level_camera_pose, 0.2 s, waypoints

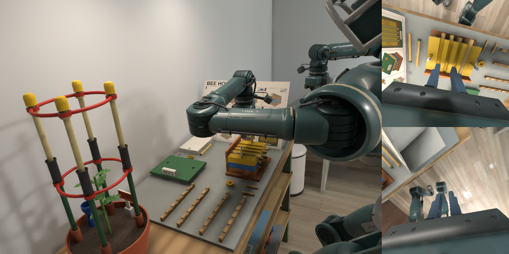R 486 372 1057, 0 100 -1, 77 1 64, 18. L 166 416 920, 1 100 -1, -51 0 -86, 26. Base. Camera 566, -4 37 93, 99 11 0
R622593514500600499577501564018 L542604480501600499449500414026 B500500500

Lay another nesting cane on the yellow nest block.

R622593514499600499577501564018 L542603494510599494447500415026
